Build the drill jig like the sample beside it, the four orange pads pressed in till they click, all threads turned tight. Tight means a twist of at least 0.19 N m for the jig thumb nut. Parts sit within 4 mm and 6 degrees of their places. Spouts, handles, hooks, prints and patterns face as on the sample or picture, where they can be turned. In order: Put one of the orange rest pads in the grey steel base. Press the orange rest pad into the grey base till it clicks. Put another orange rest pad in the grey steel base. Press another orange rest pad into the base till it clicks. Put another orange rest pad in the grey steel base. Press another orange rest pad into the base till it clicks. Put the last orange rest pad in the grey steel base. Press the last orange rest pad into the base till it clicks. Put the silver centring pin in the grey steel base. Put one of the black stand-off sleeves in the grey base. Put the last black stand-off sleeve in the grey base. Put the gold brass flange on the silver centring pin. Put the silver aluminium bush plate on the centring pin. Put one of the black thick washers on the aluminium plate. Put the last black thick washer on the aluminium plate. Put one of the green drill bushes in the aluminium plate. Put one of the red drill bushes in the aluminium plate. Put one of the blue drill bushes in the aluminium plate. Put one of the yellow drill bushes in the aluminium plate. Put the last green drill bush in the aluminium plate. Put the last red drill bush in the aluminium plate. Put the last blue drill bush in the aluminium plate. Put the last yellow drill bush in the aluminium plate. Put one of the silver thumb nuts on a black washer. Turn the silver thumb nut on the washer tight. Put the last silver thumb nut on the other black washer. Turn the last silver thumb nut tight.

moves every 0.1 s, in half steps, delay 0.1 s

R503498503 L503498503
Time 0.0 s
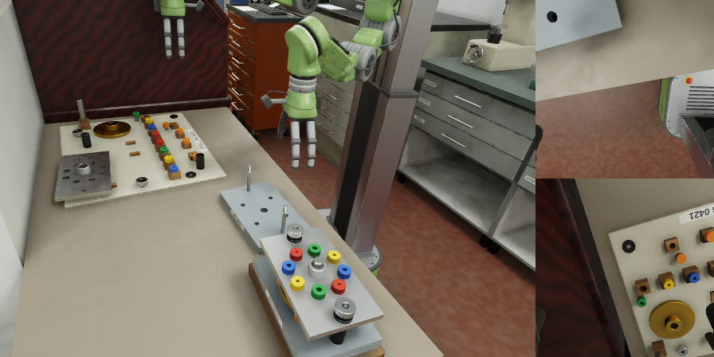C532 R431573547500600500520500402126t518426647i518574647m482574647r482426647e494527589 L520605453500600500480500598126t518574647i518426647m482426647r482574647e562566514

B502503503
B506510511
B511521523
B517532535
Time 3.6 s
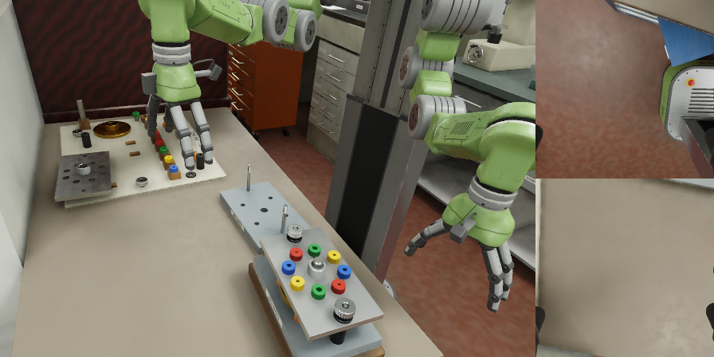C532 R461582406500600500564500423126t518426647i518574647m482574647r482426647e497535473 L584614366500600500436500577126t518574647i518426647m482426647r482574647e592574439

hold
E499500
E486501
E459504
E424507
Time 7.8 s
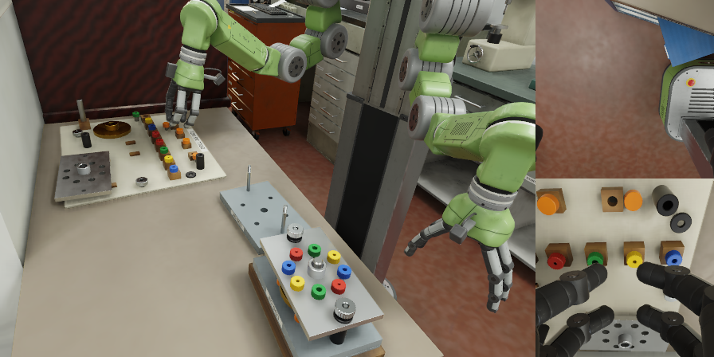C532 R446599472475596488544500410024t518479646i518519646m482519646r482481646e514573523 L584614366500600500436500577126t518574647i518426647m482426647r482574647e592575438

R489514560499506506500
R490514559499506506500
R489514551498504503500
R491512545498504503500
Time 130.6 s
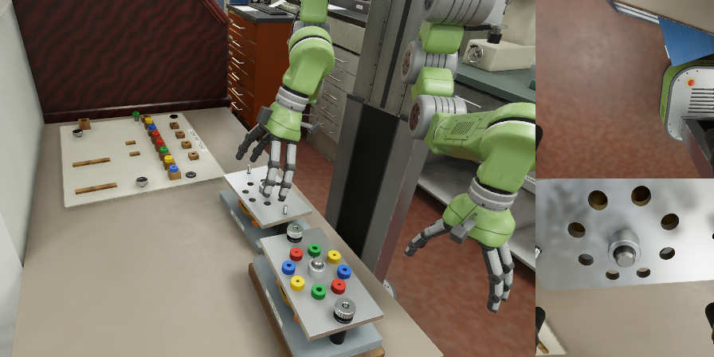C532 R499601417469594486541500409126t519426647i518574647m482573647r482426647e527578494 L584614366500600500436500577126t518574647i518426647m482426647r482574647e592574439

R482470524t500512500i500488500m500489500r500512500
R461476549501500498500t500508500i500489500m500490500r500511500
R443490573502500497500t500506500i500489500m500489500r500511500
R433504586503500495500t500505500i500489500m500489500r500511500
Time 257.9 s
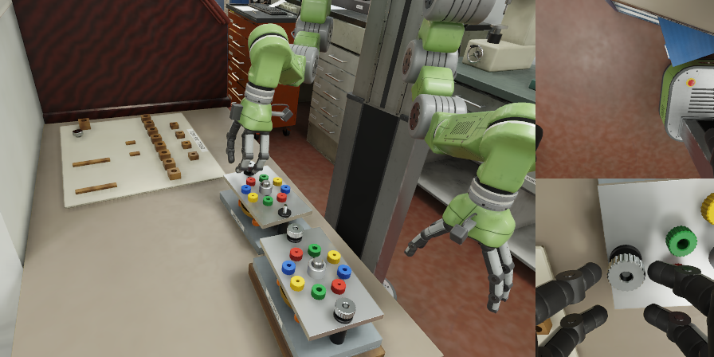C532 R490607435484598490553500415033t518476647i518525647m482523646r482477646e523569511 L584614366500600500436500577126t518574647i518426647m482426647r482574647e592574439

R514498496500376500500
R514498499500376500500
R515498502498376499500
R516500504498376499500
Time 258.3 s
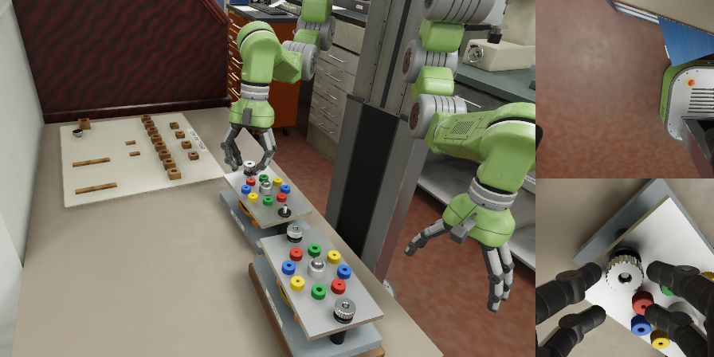C532 R493607433497598482599500487032t518476647i518524647m482523646r482477646e522567513 L584614366500600500436500577126t518574647i518426647m482426647r482574647e592574439

R514500508500376500500m500501501
R512498511500374500500e486482480
R510498515500374500500
R509498517498376499500e487478474
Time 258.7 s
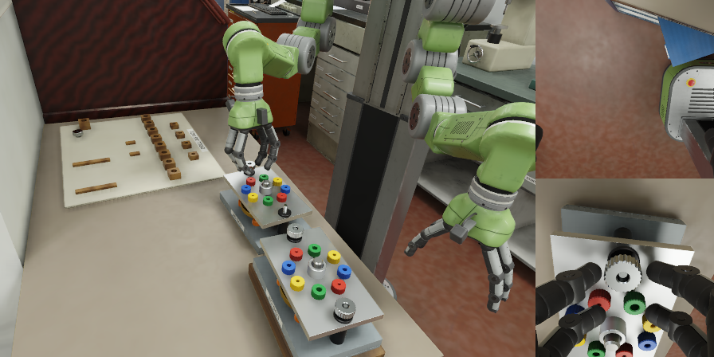C532 R496607434513598487573499569032t518476647i518524647m482524647r482477646e519563511 L584614366500600500436500577126t518574647i518426647m482426647r482574647e592574439

R506498517498376499500
R502498517500374500500
R499498518499374502500e496470475
R495498518500376500500e498482478
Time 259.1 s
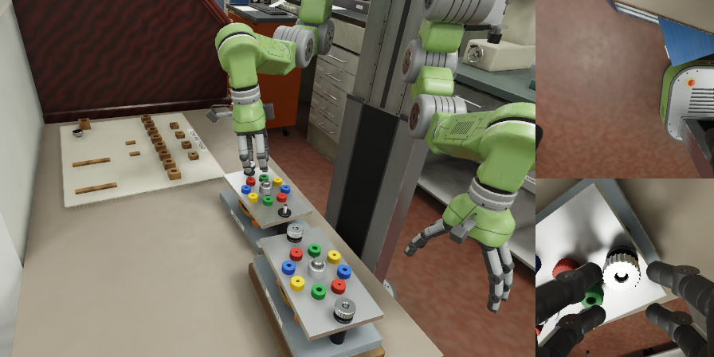C532 R497607437519598502493500600032t518476647i518524647m482524647r482477646e517556506 L584614366500600500436500577126t518574647i518426647m482426647r482574647e592574439

R493500517500376500500
R490498513500374500500t500503500i500497500m500496500r500502501e504482484
R487500511500374500500t500505500i500494500m500494500r500504501e508496491
R489498508500390500500t500505500e507500495
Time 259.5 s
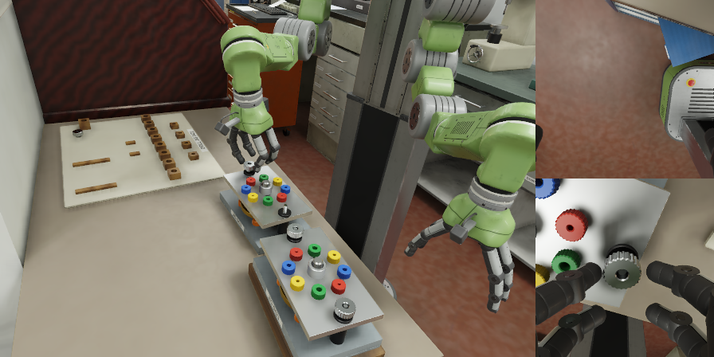C532 R496607440511598516418500558031t518476647i518524647m482524647r482477646e518552502 L584614366500600500436500577126t518574647i518426647m482426647r482574647e592574439

R495496504500470500500t500502499i500497499m500497499r500502499e501506498
R506498501500558500500t500505498i500492497m500492497r500507497
R511500497498606499500t500509496i500486494m500487494r500512495
R510498494498616499500t500512496i500484494m500486494r500514495
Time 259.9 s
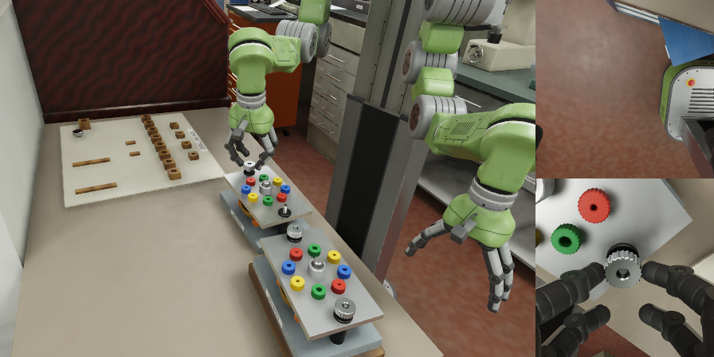C532 R495607441506598518407500536024t518479647i518520647m482518646r482481646e518554501 L584614366500600500436500577126t518574647i518426647m482426647r482574647e592575439

R509498492500618500500t500513495i500483493m500488495r500512495e493518512
R508498491500618500500i500484494r500507497e497512517
R504498489500618500500t500511496i500486495m500498500r500502499
R500498488499618502500t500510496i500488495m500500501r500501500
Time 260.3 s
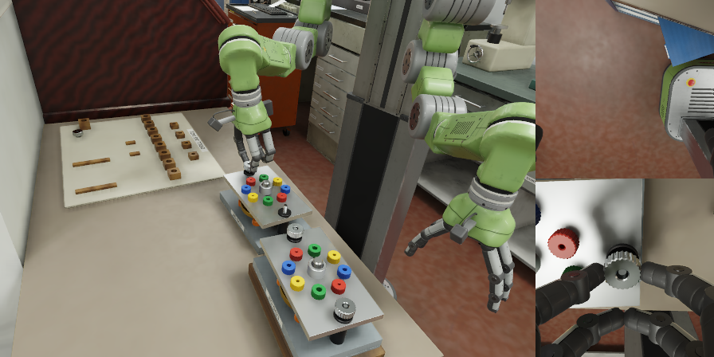C532 R497607438518598508463500593022t518480646i518518646m482505641r482493642e517558504 L584614366500600500436500577126t518574647i518426647m482426647r482574647e592574439

R497498489499618502500t500509497i500489496m500501501r500499501
R494498490499618502500m500501500
R492498491500618500500t501508497i500490496m500501500r500498500
R488498493500618500500i500491497m500502500r500498500
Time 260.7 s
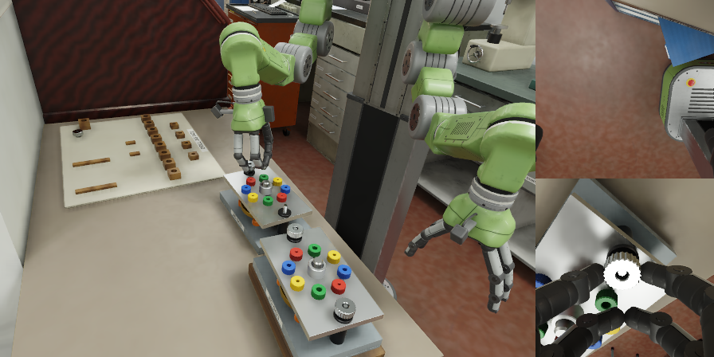C532 R497607435517598492544500590023t518479646i518518646m482507642r482492642e517569507 L584614366500600500436500577126t518574647i518426647m482426647r482574647e592574439

R486498497500618500500m500502501r500498501
R485498498499616502500m500501500e509528508 Le501498498
R483498502499618502500t500510497i500489496m500499500r500502500
R484498505500618500500i500488496m500498499r500503499
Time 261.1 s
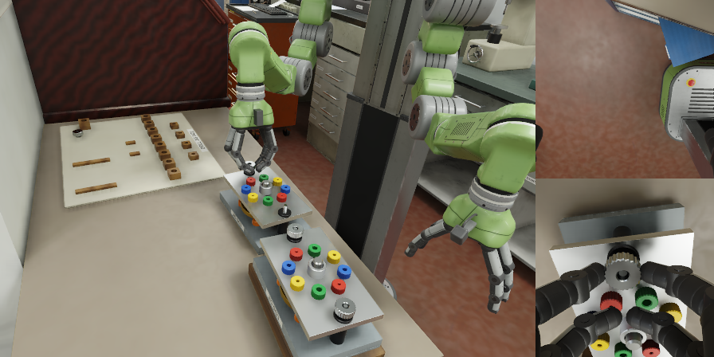C532 R495607432506598482596500528023t518480646i518519646m482508643r482489643e519578508 L584614365500600500436500577126t518574647i518426647m482426647r482574647e592574439

R483498509500618500500t500511497i500485495m500496499r500505498
R487498511502616501500t500510497i500486495m500497499r500503499
R488498514502616501500t500508498i500488496m500500501r500499501
R491498516500618500500t500505498i499490497m500504502r500496502e504488489
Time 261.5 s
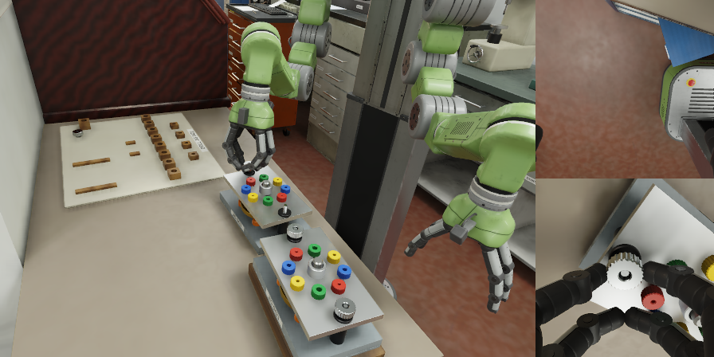C532 R491607433491598484585500448022t518481646i518520646m482506642r482492642e521581508 L584614366500600500436500577126t518574647i518426647m482426647r482574647e592574439

R495498518499618502500t501503499i499492498m500506502r500494502
R496500519502616501500t501502499i499494498m500506502r500494502
R499500518502618501500i499495499m500506502r500494502
R502500517500618500500t500501500i499495499
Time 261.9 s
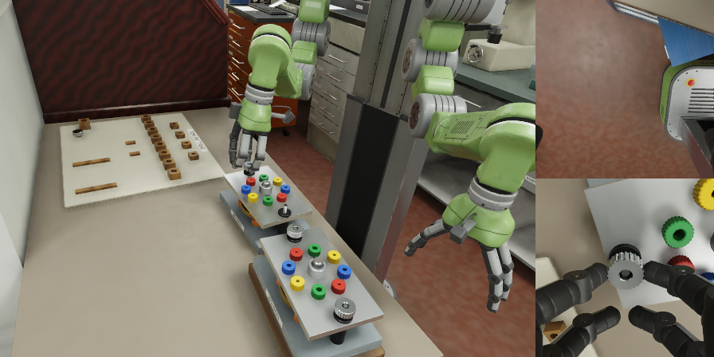C532 R489607436481598496519500402024t518481647i518521647m482511644r482487644e522579505 L584614366500600500436500577126t518574647i518426647m482426647r482574647e592574439

R505500519500616500500t500502500i499494499m500502501
R506498517500608500500t500504499i499492498m500498500r500502500
R505498512500570500500i499492498r500502499
R503500506500528500500t500503499i499493498m500499500r500501500
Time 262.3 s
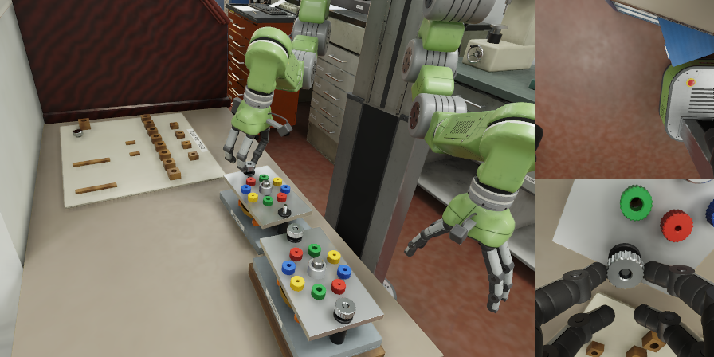C532 R490607439485598511441500419024t518481647i518521647m482514645r482484646e521570503 L584614366500600500436500577126t518574647i518426647m482426647r482574647e592574439

Rt500502499i499495498m500502500r500499500
R501500503500500500500i499496499r500497501
Rt500501499i499496499m500503500e502476508
Ri499496499
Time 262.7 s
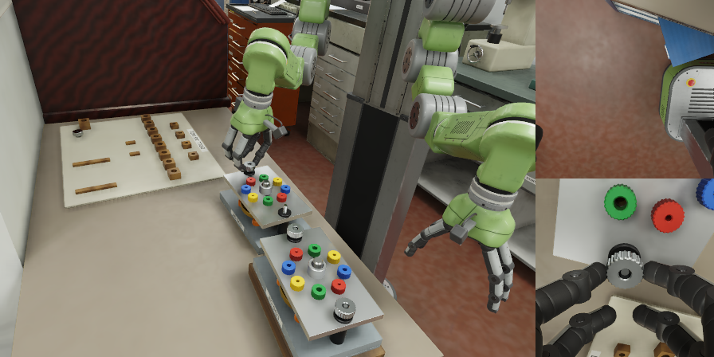C532 R490607440486598513432500427024t519480647i518521647m482514645r482484646e521568502 L584614366500600500436500577126t518574647i518426647m482426647r482574647e592574439

Ri499496499
R500498504500506500500i499497500
R505498507500538500500t500501500i500499500
R507500508500560500500t500499500i500501500
R503500504500506500500i500501500m500501500r500499500
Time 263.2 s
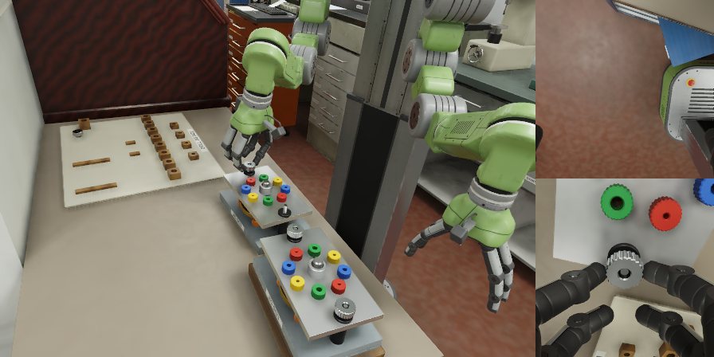C532 R490607440487598515425500434025t518480646i518521647m482516645r482483646e521567502 L584614366500600500436500577126t518574647i518426647m482426647r482574647e592574439

R492500498500430500500t500498500i500502500m500502500r500498500
R491498492498384499500t500497500i500503500m500503500r500497500
R492498489498376499500i500503500m500503500r500496500
R498498487500376500500i500501500m500505501r500495500
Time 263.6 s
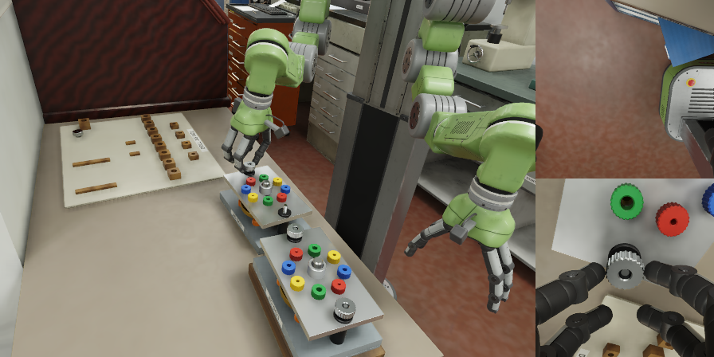C532 R490607439484598510448500415029t518478647i518523647m482517645r482481646e521567504 L584614366500600500436500577126t518574647i518426647m482426647r482574647e592574439

R500498488500376500500m500505501
R502498488500376500500
R504500489500376500500m500503501
R509498489497376501500r500499500
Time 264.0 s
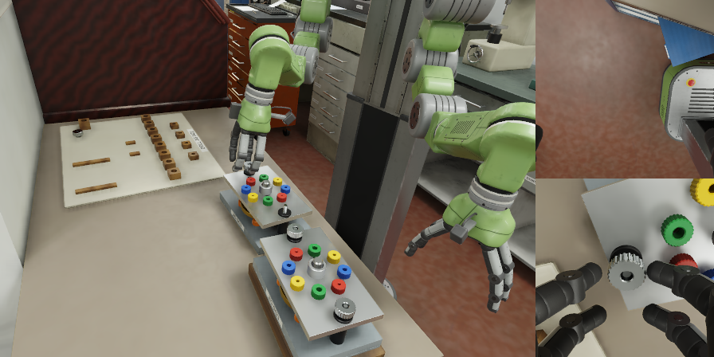C532 R489607436482598494533500406032t518476647i518524647m482522646r482477646e523569509 L584614366500600500436500577126t518574647i518426647m482426647r482574647e592574439

R511498492498376499500
R514498496500376500500
R514500499500376500500
R515500502500376500500
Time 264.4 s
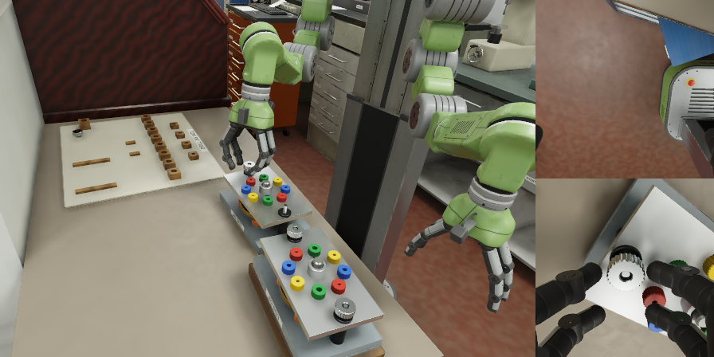C532 R491607433492598483590500456032t518476647i518524647m482524647r482476646e522569513 L584614366500600500436500577126t518574647i518426647m482426647r482574647e592574439

R516498504500374500500
R514498508498374499500
R514498512498376499500
R510498515500376500500e487480479
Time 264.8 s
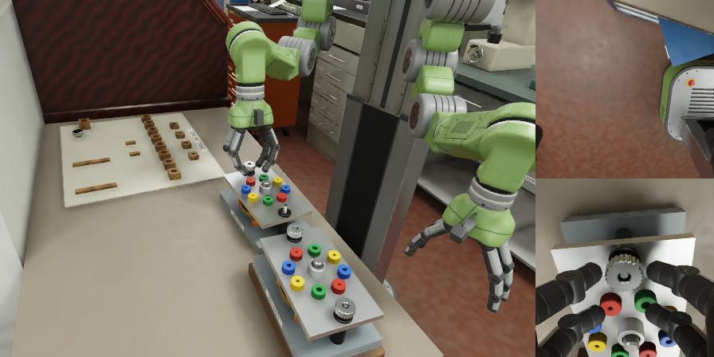C532 R495607433510598484586500551032t518476647i518524647m482524647r482476646e520564512 L584614366500600500436500577126t518574647i518426647m482426647r482574647e592574439

R507498516499376502500
R505500516500374500500e490474474
R504498518500374500500
R499498518500374500500
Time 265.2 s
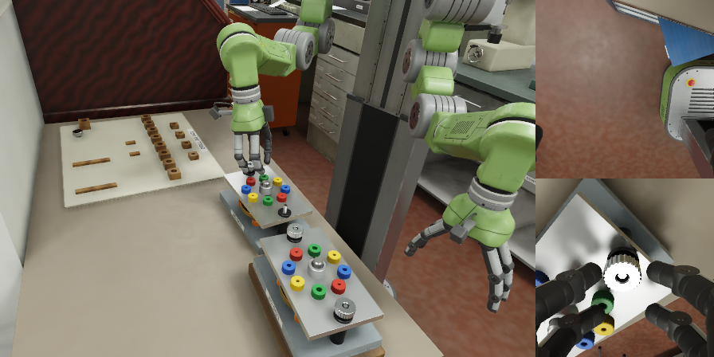C532 R497607436519598497515500599032t518476647i518524647m482524647r482476646e518559507 L584614366500600500436500577126t518574647i518426647m482426647r482574647e592574439

R496500519500374500500e498478478
R493498517498374499500e500490479
R490498513498376499500t500503500i500496500m500497500r500502501
R485496510500376500500t500505500i500494500m500495500r500504501e507488488
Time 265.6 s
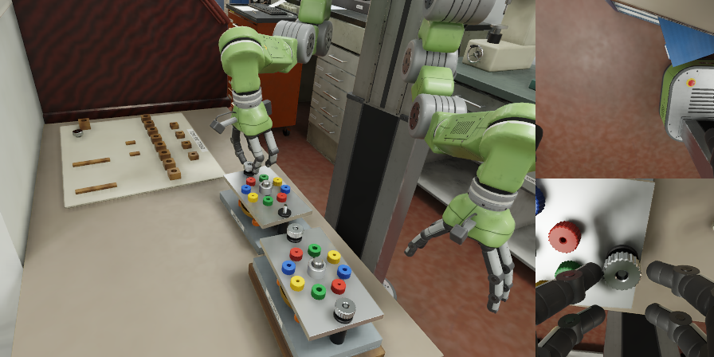C532 R496607440514598513433500574032t518476647i518524647m482524647r482476646e517554503 L584614366500600500436500577126t518574647i518426647m482426647r482574647e592574439

R488500509500390500500r500504500e508498493
R497500505500470500500t500501500i500497499m500498499r500502499e502512497
R506498501500558500500t500505498i500492497m500493497r500507497
R511500497500606500500t500510496i500484494m500486495r500513495
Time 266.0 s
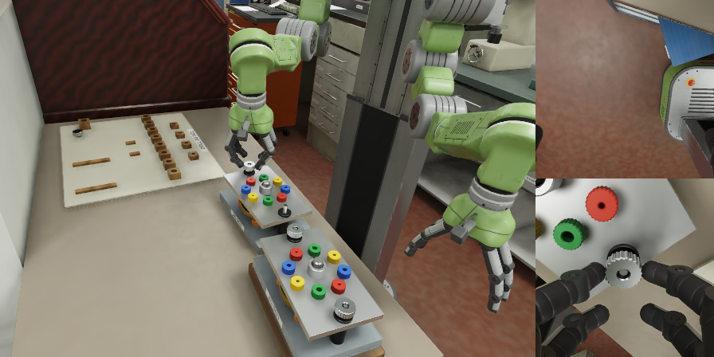C532 R494607441504598519402500520025t519479647i518520647m482519647r482480646e518552502 L584614366500600500436500577126t518574647i518426647m482426647r482574647e592574439

R512498495500616500500t500513495i500481493m500483494r500517494
R511498492500618500500t500513495i500482493m500487495e496518511
R508498491500618500500t500514495i500482493m500492497e497514517
R504498489500618500500t500512496i500485495m500498500r500502500
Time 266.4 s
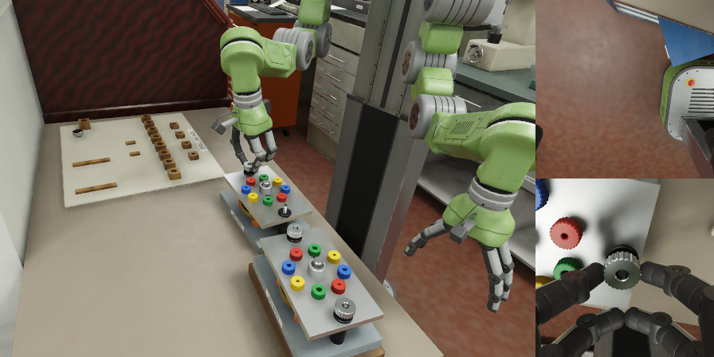C532 R497607439516598511444500583022t518480646i518518646m482506642r482493642e517558503 L584614366500600500436500577126t518574647i518426647m482426647r482574647e592574439

R500498488499618502500t500510497i500488496m500500501r500499501
R497498489499618502500t500509498i500490497m500503502r500497502
R494498490500618500500t500507498i500492497m500504501r500496502
R492498491500618500500t500506498i500494498m500506502r500494502
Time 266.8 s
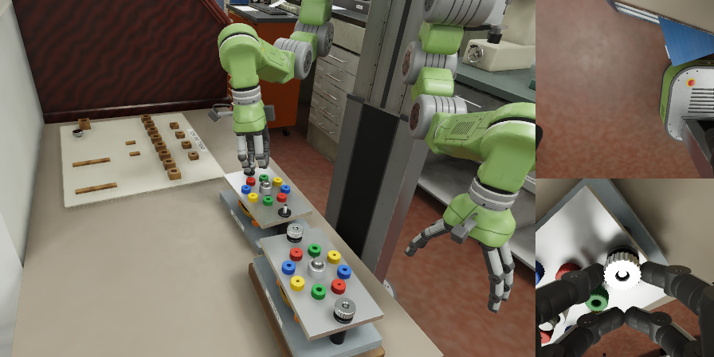C532 R498607436518598495524500597022t518480647i518518647m482507643r482492643e517566506 L584614366500600500436500577126t518574647i518426647m482426647r482574647e592574439

R488498493500618500500t501505499i500496499m500506502r500494502
R487498495500618500500t501504499i500496499m500506502r500494502
R485500498500618500500t501503499i500497499e513522510
R486500501500618500500m500503501r500497501
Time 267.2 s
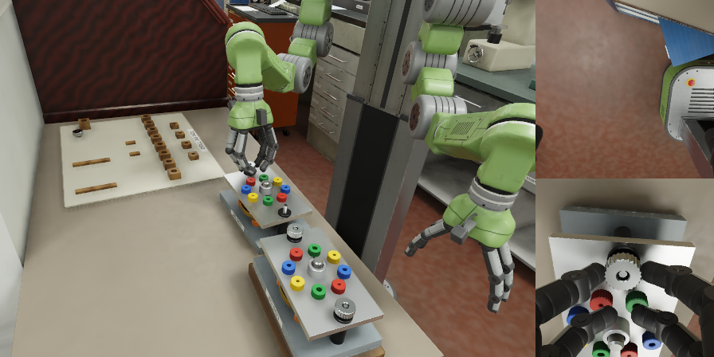C532 R495607433510598483588500547024t518479647i518519647m482513645r482486645e519576508 L584614366500600500436500577126t518574647i518426647m482426647r482574647e592574439

R486498504500618500500t500502499m500503500r500498500
R484500507502616501500t500503499m500501500
R486500508502616501500t500504498i500494498m500499499r500501499
R487498511500618500500t500506498i500489496m500494498r500506498
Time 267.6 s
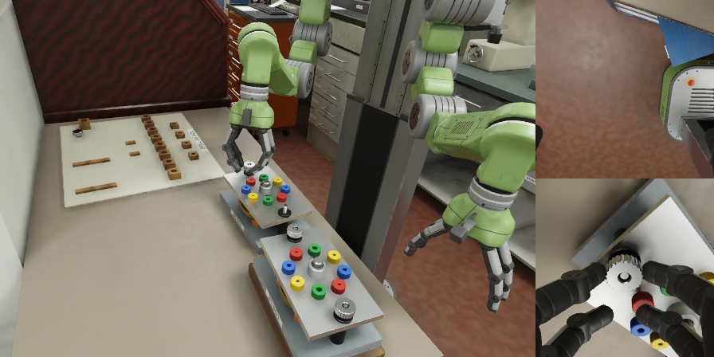C532 R492607433494598482594499467024t518480647i518520647m482516646r482483646e521580509 L584614366500600500436500577126t518574647i518426647m482426647r482574647e592574439

R489500512499618502500t500507497i500485495m500491497r500508497e505494487
R491500516500616500500t500509497i500483494m500490497r500510497
R493498517500616500500i500484495m500494498r500506498
R497498517500616500500t500507498i500486496m500498500r500502500
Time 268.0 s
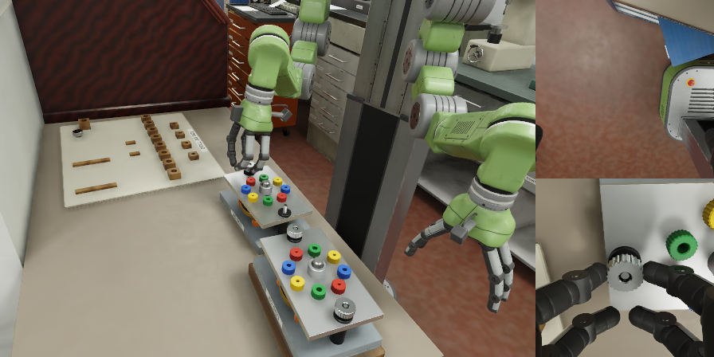C532 R490607435483598492539500408023t519481646i518520647m482509643r482490643e522579506 L584614366500600500436500577126t518574647i518426647m482426647r482574647e592574439

R499498518502618501500t500505499i500488497m500502501r500498501
R502498517500618500500t500504499i500491497m500505502r500495502
R504498518500610500500t500503499i500493498m500506502r500494502
R504500514500570500500i500494498m500506502r500494502
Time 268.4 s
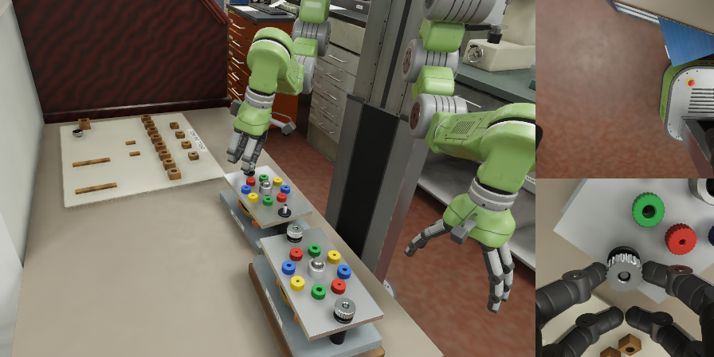C532 R490607438483598508457500409023t519480647i518520647m482508643r482490644e521573503 L584614366500600500436500577126t518574647i518426647m482426647r482574647e592574439

R500500509500528500500t500502499i500495498m500505501r500495501
Ri500495499m500504501r500496501
Rt500504499i500494498m500501500r500499500
R499498506500504500500m500498499r500502499
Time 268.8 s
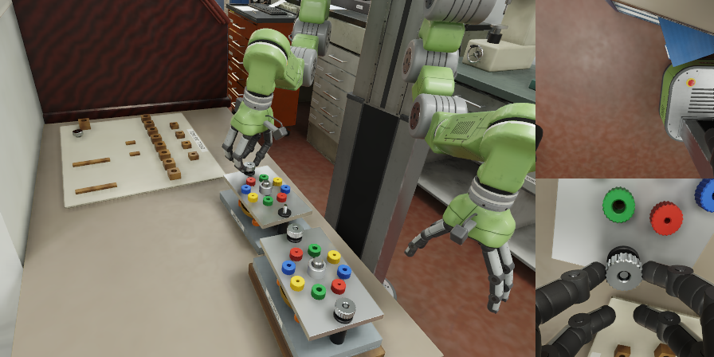C532 R490607439486598513431500427024t519480646i518520647m482515645r482484645e521569502 L584614366500600500436500577126t518574647i518426647m482426647r482574647e592574439

R502498508500536500500t500501500i500498500m500499500r500501500
R506500510501558498500t500499500i500501500
R499500506501506498500t500498500m500502500r500498500
R493500501500430500500t500497500i500502500m500503500r500497500
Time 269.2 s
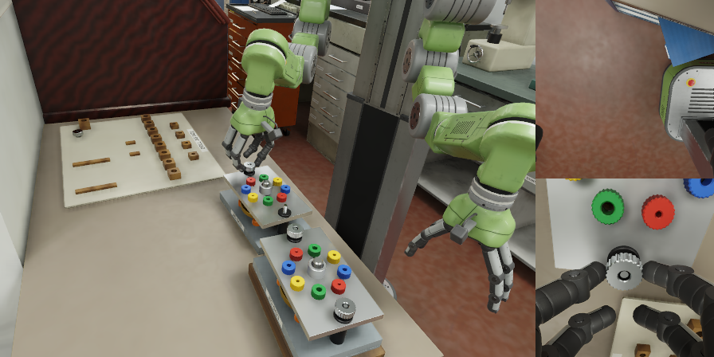C532 R491607440489598516417500444025t519479647i518521647m482514645r482485645e520566502 L584614366500600500436500577126t518574647i518426647m482426647r482574647e592574439

R492498493500384500500t500497500i500503500m500504500r500496500
R495498488500374500500
R498498487500376500500
R501500487500376500500m500504501r500497501
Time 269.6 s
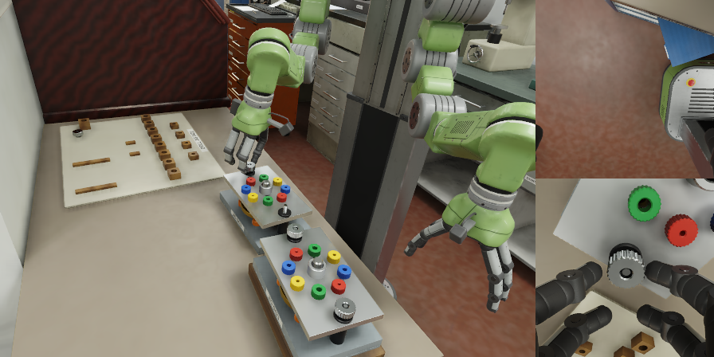C532 R489607438482598506468500405031t519476647i518524647m482517645r482481645e522568505 L584614366500600500436500577126t518574647i518426647m482426647r482574647e592574439

R502500488500376500500m500505501r500496501
R504500489500376500500m500505501
R508498491498376499500
R511496492498376499500t499500500
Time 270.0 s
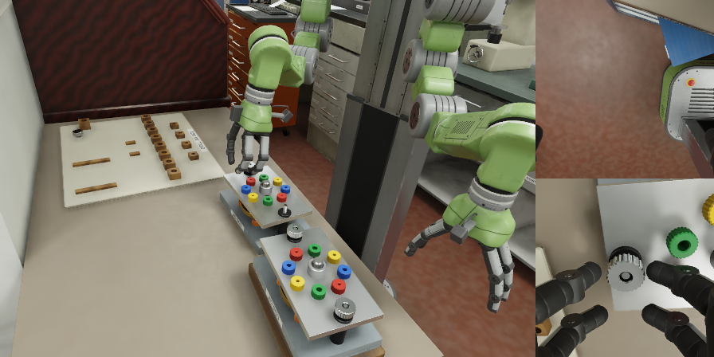C532 R490608435484598491553501415032t519476647i518524647m482522646r482478646e523570511 L584614366500600500436500577126t518574647i518426647m482426647r482574647e592574439

R514498496500376500500m500502501r500499501
R514500499500376500500
R515500502500376500500i500500499m500501500r500499500
R516500504500376500500
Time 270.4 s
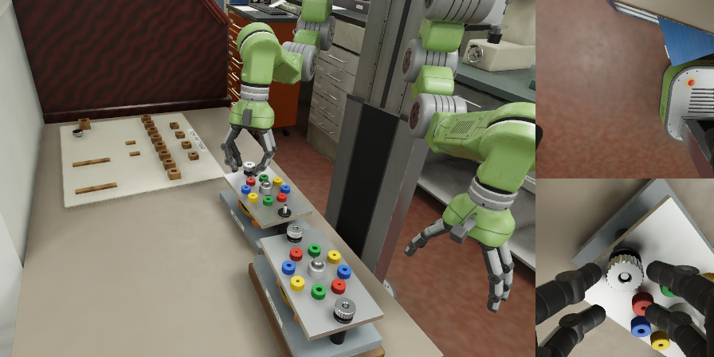C532 R493607433498598481599500487032t518476647i518524647m482524647r482476647e522568513 L584614366500600500436500577126t518574647i518426647m482426647r482574647e592574439

R514498508500376500500
R514498512498374499500
R512498516498374499500e487480479
R507498516500376500500
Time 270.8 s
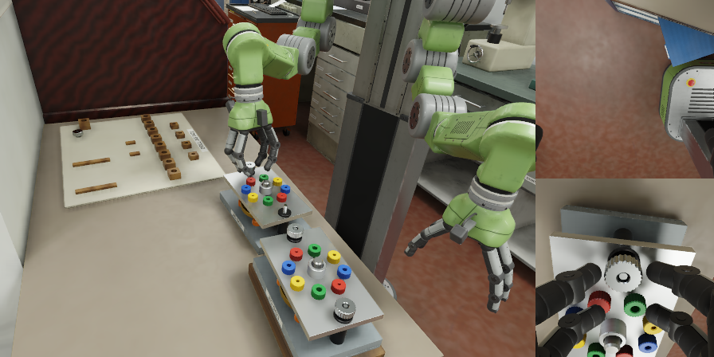C532 R496607434513598487573500569032t518476647i518524646m482524646r482476646e519563511 L584614366500600500436500577126t518574647i518426647m482426647r482574647e592574439

R505498516500376500500e488474473
R502498517500374500500
R499500518500374500500
R496498519500374500500e498474478
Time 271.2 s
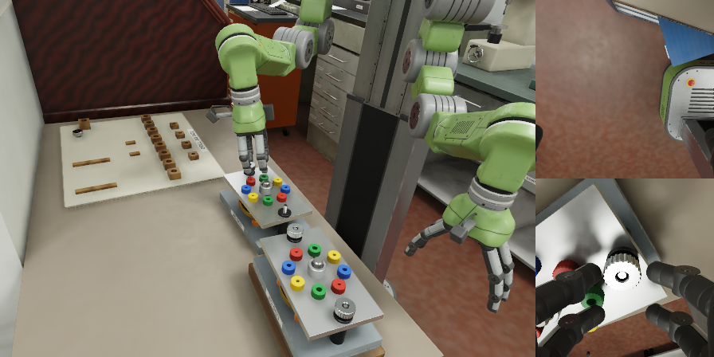C532 R497607437519598502493500600032t518476647i518524646m482524646r482476646e517557506 L584614366500600500436500577126t518574647i518426647m482426647r482574647e592574439

R493498517498374499500e502490480
R489498515498374499500t500503500i500498500m500498500r500502500e504492484
R487498511500376500500t500505500i500496500m500495500r500505500e507490488
R489500508500392500500t500505500
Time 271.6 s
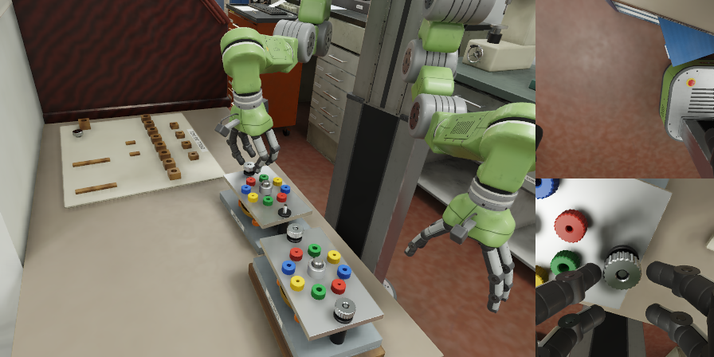C532 R496607440511598516418500557032t518476647i518524646m482524646r482476646e517553502 L584614366500600500436500577126t518574647i518426647m482426647r482574647e592574439

R498500503500470500500i500496500m500496500r500504500
R506498501500556500500t500503499i500497499m500497499r500503499
R511498497500606500500t500508497i500489497m500491497r500509497
R510498494500618500500t500510496i500487495m500489495r500511495
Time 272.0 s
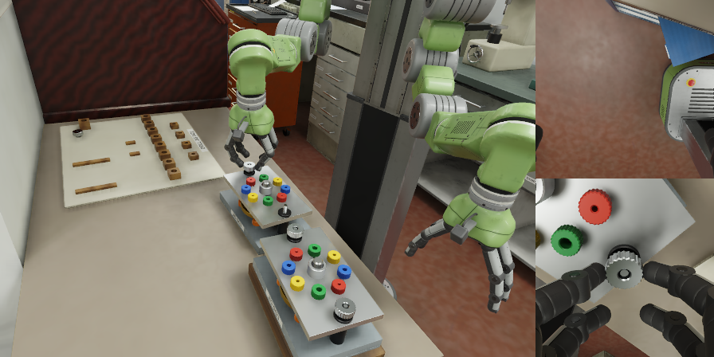C532 R495607441507598518406500535025t518480647i518521646m482519646r482481646e518553501 L584614366500600500436500577126t518574647i518426647m482426647r482574647e592574439

R509498492499618502500t500511496m500489496r500511496e493530512
R508498491499618502500i500487495m500493497r500507497e497526517
R503498490498618499500i500488496m500497499r500503499
R500498488498618499500t501509496i500490496m500501500r500499500
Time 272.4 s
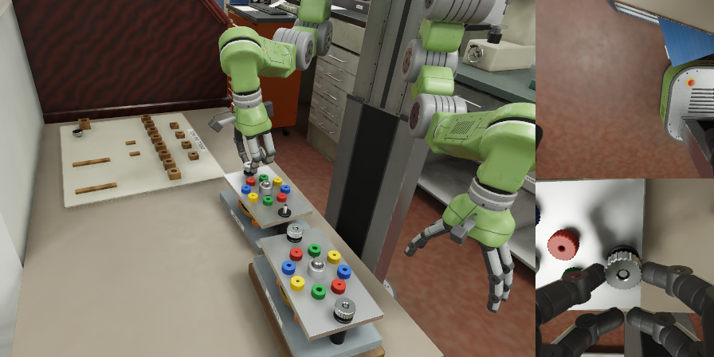C532 R497607438517598508463499593022t518480647i518519646m482508642r482492642e517559504 L584614366500600500436500577126t518574647i518426647m482426647r482574647e592574439

R497498489500618500500t501508497i500492497m500503501r500497501
R494498490500618500500i500493498m500504502r500496502
R491498492500618500500i500492497m500502501r500498501e507540516 Le501498498
R488498493499618502500t500510496i500489496m500498499r500502499
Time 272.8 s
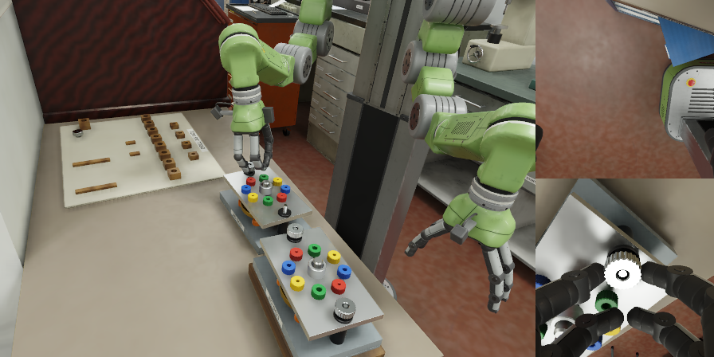C532 R497607435518598492544500590023t518480646i518519646m482510642r482490642e517570507 L584614366500600500436500577126t518574647i518426647m482426647r482574647e592574439

R486498497501618503500m500497499
R484498500500618500500t500513496i500487496m500495499r500505499
R485498503500618500500i500486495m500496499r500504499
R484498505500618500500
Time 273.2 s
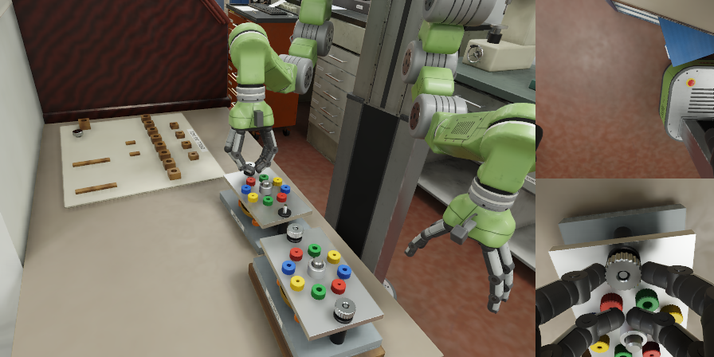C532 R495608432506598482596500528022t518480646i518519646m482508642r482492642e519577509 L584614366500600500436500577126t518574647i518426647m482426647r482574647e592574439

R486498508500618500500t501510497i500488496m500501500r500500501
R487498511502618501500t501507498i500491498m500504502r500496502
R489498515502616501500t501505498i500493498m500506502r500494502
R491500516500616500500t500503499i500495499m500507503r500493503e505492487
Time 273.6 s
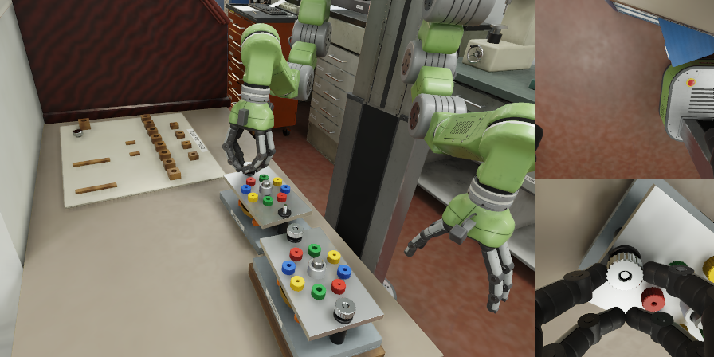C532 R491607433490598484585500448023t518481647i518520646m482508642r482492643e521581508 L584614366500600500436500577126t518574647i518426647m482426647r482574647e592574439

R495500518500618500500t500502499i500495499m500506502r500494502
R496500519502618501500i500496499m500505502r500495502
R499500518502616501500t500501500i500496499r500496501
R502500517500616500500
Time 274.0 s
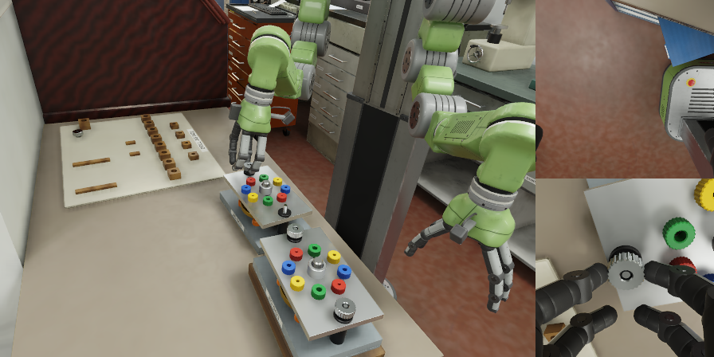C532 R489608436482598496518500402024t518481646i518521647m482515645r482485645e522579505 L584614366500600500436500577126t518574647i518426647m482426647r482574647e592574439

R505500516500616500500t500502499i500493498m500499499r500501499
R505500516500608500500t500503499
R505498512500572500500i500494498
Rt500505498i500491497m500497499r500503499
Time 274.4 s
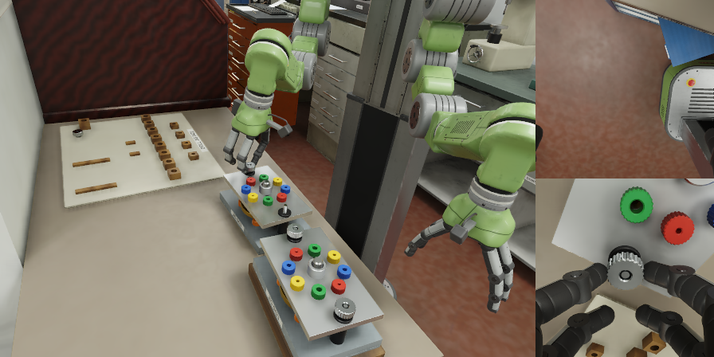C532 R490608439484598510449500414024t518481647i518521647m482516645r482484646e521570502 L584614366500600500436500577126t518574647i518426647m482426647r482574647e592574439

Rt500507498i500489497m500495499r500506499
Ri500488496m500495498r500506498
Rt500508498m500496499
Rt500506498i500490497m500499500r500501500
